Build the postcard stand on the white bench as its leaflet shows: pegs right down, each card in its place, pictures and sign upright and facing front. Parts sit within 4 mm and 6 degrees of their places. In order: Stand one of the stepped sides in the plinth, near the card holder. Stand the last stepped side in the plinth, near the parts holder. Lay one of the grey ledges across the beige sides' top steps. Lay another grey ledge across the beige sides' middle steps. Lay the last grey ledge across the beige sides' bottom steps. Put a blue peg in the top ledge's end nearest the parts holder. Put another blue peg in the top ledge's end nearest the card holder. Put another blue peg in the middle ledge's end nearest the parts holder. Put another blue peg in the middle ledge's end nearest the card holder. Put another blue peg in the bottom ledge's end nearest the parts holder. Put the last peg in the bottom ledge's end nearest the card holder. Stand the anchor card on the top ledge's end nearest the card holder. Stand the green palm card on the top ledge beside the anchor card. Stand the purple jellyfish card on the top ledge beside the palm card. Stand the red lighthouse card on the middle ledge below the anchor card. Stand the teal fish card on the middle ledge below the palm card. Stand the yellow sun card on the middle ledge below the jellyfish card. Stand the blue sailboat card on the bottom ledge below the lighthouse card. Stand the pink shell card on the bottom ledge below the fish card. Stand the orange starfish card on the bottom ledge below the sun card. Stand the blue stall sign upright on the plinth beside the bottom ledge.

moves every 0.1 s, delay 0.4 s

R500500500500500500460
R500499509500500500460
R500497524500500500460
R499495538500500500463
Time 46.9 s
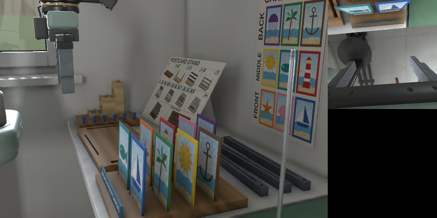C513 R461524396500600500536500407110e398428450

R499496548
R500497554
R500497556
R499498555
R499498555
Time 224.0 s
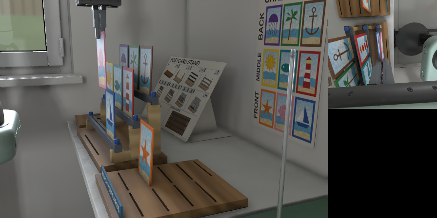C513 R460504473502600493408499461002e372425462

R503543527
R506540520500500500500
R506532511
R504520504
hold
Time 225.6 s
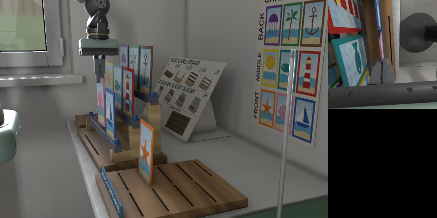C513 R456536495502600491408498460002e389426466

R501504497503500501500
R502503497503500501500
R502503498502500501500
R502503497502500501500
R502504497503500501500
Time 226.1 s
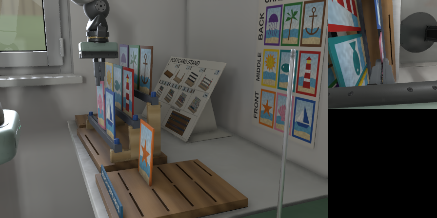C513 R456538495502600492408498460002e390426466

R502504497
R501504497502500501500
R501503498
hold
hold
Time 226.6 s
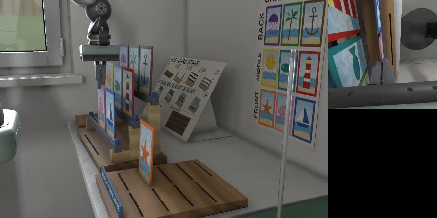C513 R457540493499600497409498460002e392426466

R500501500500500500533
hold
hold
hold
R500497500
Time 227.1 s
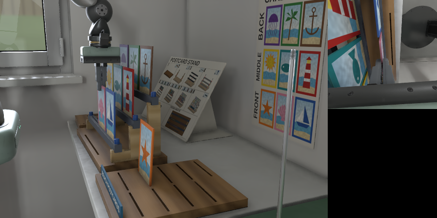C513 R457541492498600499409498459003e392426466

R500488500
R501481497
R505483486
R510488474
R515493463500501500500
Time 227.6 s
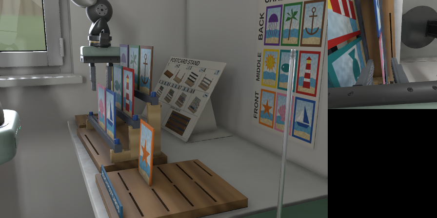C513 R457539492498600499409498459035e391426465

R519497455
R522500451500501500500
R523501452500501499500
R525502453500501499500
R527503454
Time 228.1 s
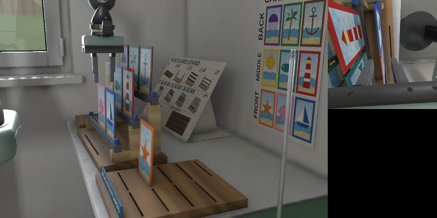C513 R464533477498600499408498460035e389426463

R528504455500501500500
R529505456500502499500e528509485
R530508457e530511483
R530511459e531513483
R527515464500501499500
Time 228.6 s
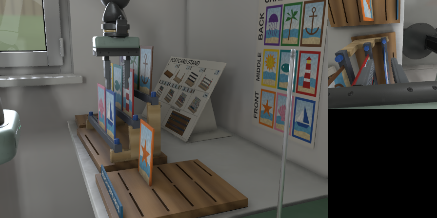C513 R478534451499600500408499462035e402428458

R521518470
R512519481
R505518492
R502510498
hold
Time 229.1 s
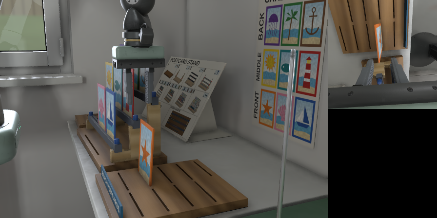C513 R493541430500600501407500464035e418436449

hold
hold
R500509500
R500517500
R500519500
R500515501499501500500
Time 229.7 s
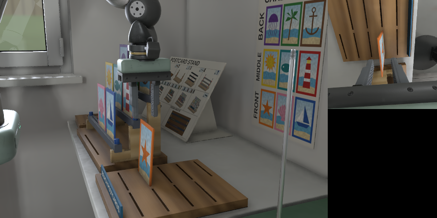C513 R495546428500600500407500464035e422438448

R499509501
R500503500500500500500
hold
hold
R500500500500500500465
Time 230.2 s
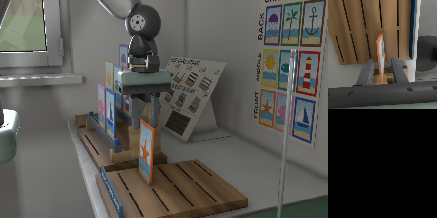C513 R495554428500600500406500465035e425440447

hold
hold
hold
R500498501
R500487501
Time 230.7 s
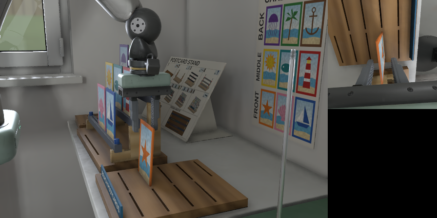C513 R495554428500600500406500465008e425440447

R499475501
R491466505
R482463511
R472465519499499500500
R465470525
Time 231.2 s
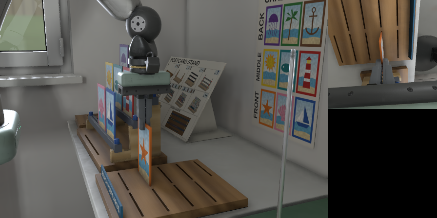C513 R494550428499600499407499465002e423438448

R462475530499499500500
R462479533
R463483536499500501500
R465486539498499501500
R467489542
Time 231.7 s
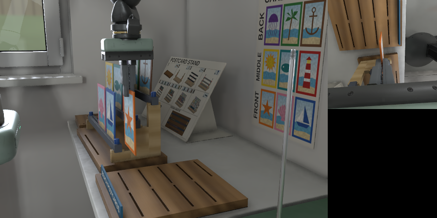C513 R481532437501600499407500464002e400428456

R469492544499499500500
R471494546
R473496548499499501500
R477498549499499501500
R481500550499500500500
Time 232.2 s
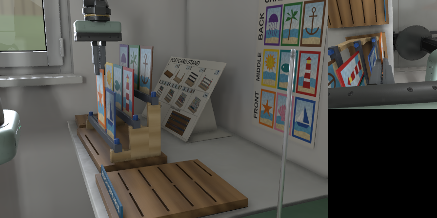C513 R461523458501600496407499462002e377425462

R484503552499500500500
R488505553499499500500
R492508553
R496511553500499500500
R501514548
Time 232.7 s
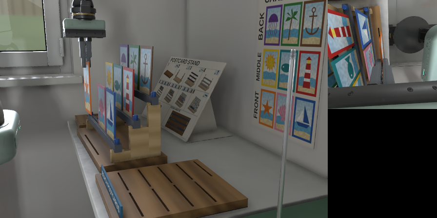C513 R448522485501600493408499461002e370425463

R503518541
R503519527
R502518513
R501511504
hold
